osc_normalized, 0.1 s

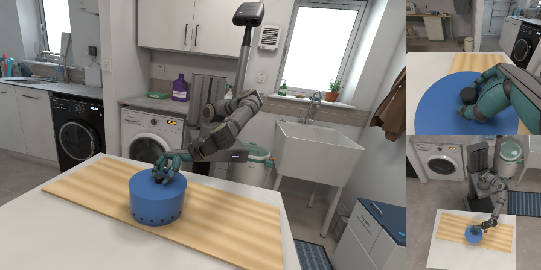R 540 -271 109, 43 -50 -75, -76 -65 0, 22, tips 13 16 104, 13 63 105, 6 37 62. Camera 1037 -278 422, -92 22 -33, 19 97 12

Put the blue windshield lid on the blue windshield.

[-0.006, 0.004, 0.027, 0.000, 0.000, 0.000, 0.46, 0.000, 0.000, 0.000, 0.000, 0.000, 0.000, 0.000, 0.000, 0.000]
